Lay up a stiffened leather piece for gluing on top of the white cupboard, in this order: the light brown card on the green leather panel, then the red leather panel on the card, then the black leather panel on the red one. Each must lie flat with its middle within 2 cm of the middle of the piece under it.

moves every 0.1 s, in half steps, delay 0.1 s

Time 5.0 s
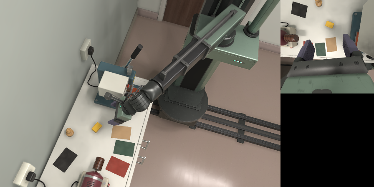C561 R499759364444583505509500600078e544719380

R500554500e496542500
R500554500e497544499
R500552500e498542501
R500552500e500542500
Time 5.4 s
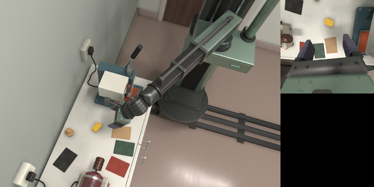C561 R499770364445584505509500600078e543729380

R500554500e497542499
R500554500e498542501
R500552500e500542500
R500552500e500542500
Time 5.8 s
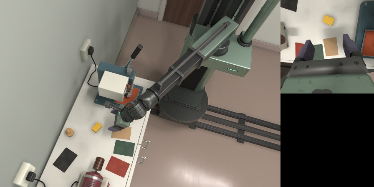C561 R499778364445584505509500600078e543739380

R500554500e497542499
R500552500e500544500
R500552500e500544500
R500552500e500542500
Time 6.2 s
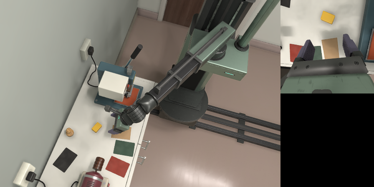C561 R499790364445583505509500600078e543749380

R500552500e500544500
R500554500e500544500
R500552500e500542500
R500548500e502542499
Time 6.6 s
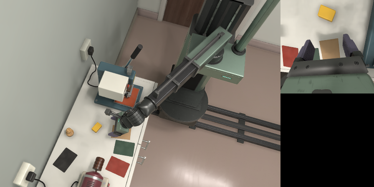C561 R499800364445584505509500600078e543759380

R500540500e506544499
R500528500e504530500
R500512500e502514499
hold
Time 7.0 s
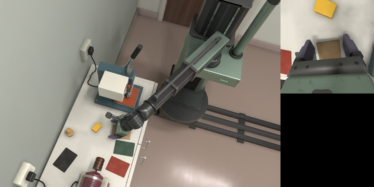C561 R499808364444582505509500600078e544768380

hold
R504502498499500498500
R505504497500500496500
R504504498
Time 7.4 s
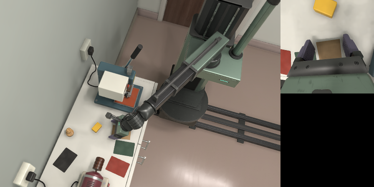C561 R500808364445583505509500600078e544768380

hold
hold
R500502500499500498500
R500506500499500494500
R500510500499500489500
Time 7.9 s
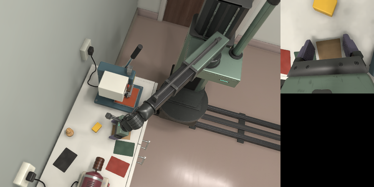C561 R500809364446584505509500600078e543768380

R500510500499500489500
R500508500498500492500
R498506501499500494500
R498504501499500494500
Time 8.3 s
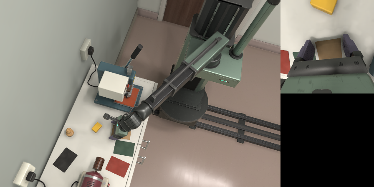C561 R500811364452588504509500600078e541768380

hold
R500502500
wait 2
R500502500500500500492
R500500500501500502500
hold
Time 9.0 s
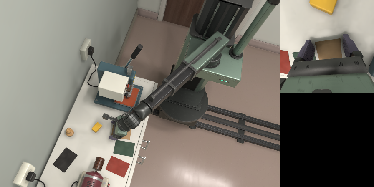C561 R500811364454589504509500600078e540768380

hold
R498500501500500500492
hold
hold
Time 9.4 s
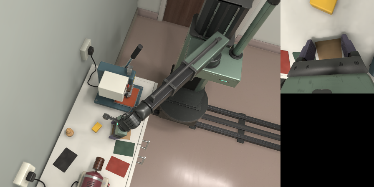C561 R500811364453588504509500600071e540768380

hold
R500496500
R500488500e500486500
R500478500e500478500
R500480500e500480500
hold
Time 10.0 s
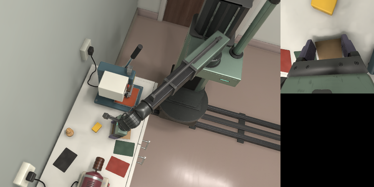C561 R500808364453588504509500600071e540765380

hold
hold
hold
R505500478500502500500
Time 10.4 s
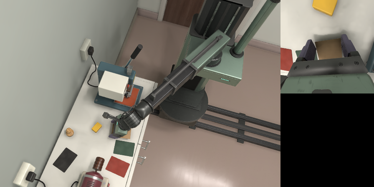C561 R500807364453588504509500600071e540764380

R509500454500504500500
R515500432500506500500
R519500418500506500500
R517500426500504500500
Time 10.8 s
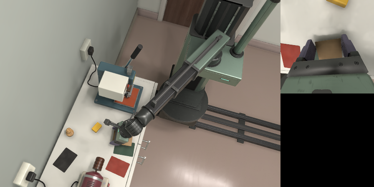C561 R502807353453588506513500599071e541764371

R511500447500504500500
R505500473
R501500493
hold
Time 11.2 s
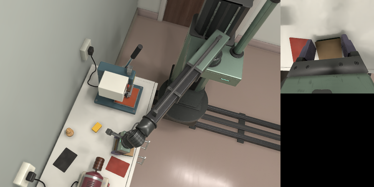C561 R504807343453588507515500599071e543764359

R500500500
hold
R500508500e500506500
R500516500e500516500
R500520500e500518500
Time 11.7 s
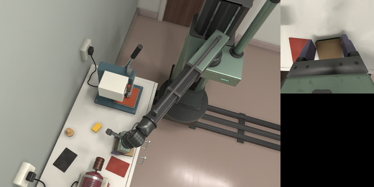C561 R504808343454588507515500599071e543765359

hold
hold
hold
R500500500500500500513
hold
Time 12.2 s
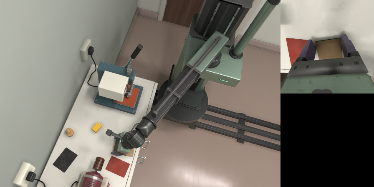C561 R504810343454588507515500599071e543767359

hold
hold
hold
hold
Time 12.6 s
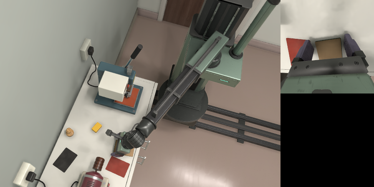C561 R504810343454588507515500599084e543767359

R500496500500500504500
R500490500501500513500
R501488493502502514500
R502494479502506508500
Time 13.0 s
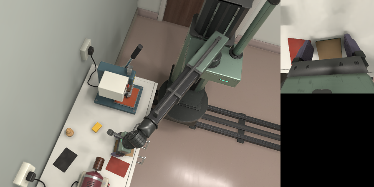C561 R504809343449585508515500599084e544767359

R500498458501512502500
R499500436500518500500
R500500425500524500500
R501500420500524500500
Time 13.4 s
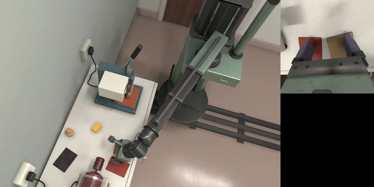C561 R505808332448584514526500597084e545767348

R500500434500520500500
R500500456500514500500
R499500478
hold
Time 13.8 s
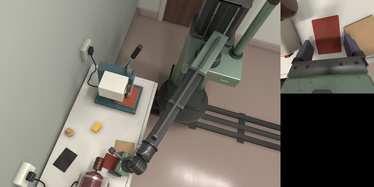C561 R505808320450584521539500592084e543767331

R500500500500500500500
R500500500
hold
R497500503500500500495
R490500511
R488502512
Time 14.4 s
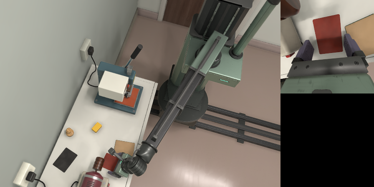C561 R504808320450584521539500592084e542767330

R492502506499500498500
R498500501
hold
hold
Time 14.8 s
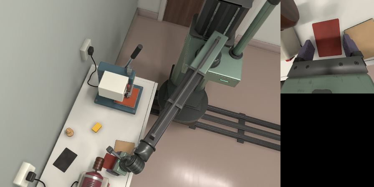C561 R503809321451585521539500592079e540767332

hold
hold
R498506501497500495500
R498510501495500489500
R499512498494500487500
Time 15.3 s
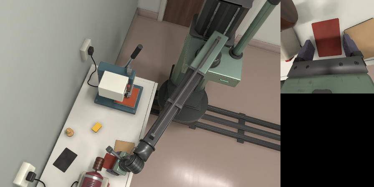C561 R502809321453586520539500592079e540767332

R499510498495500489500
R498506501497500493500
hold
R500502500499500498500
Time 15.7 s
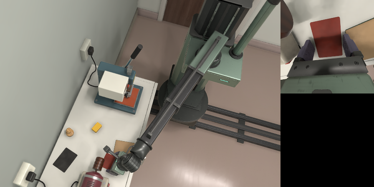C561 R502811321459590517539500592079e537767333

R500502500499500498493
hold
hold
hold
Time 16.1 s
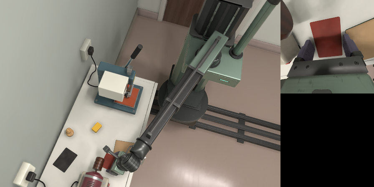C561 R502811321460590517539500592077e536767333

R500502500500500500493
hold
R498502501
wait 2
R498498501
R498488501e501486502
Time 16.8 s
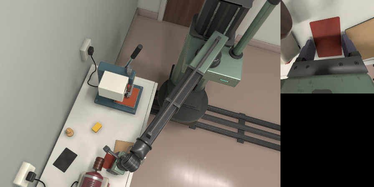C561 R503811321460590517539500592073e536767333

R500478500e500478500
R500478500e502480499
hold
hold
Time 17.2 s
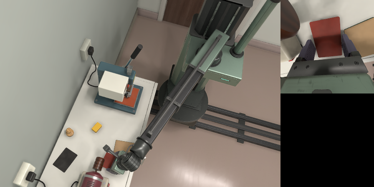C561 R502808321460590517539500592073e536764333

hold
hold
R511500515500494500500
R522500529500488500500
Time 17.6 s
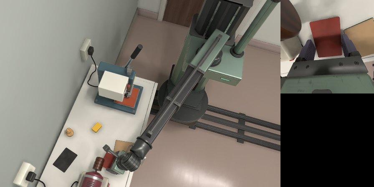C561 R502808321460590517538500592073e536764333

R532498545500484500500
R539500555500482500500
R543500559500480500500
R541500556500480500500
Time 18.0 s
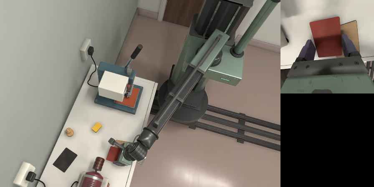C561 R510807332458590511526500597073e544764345

R534500544500484500500
R524500533500488500500
R512500516
hold
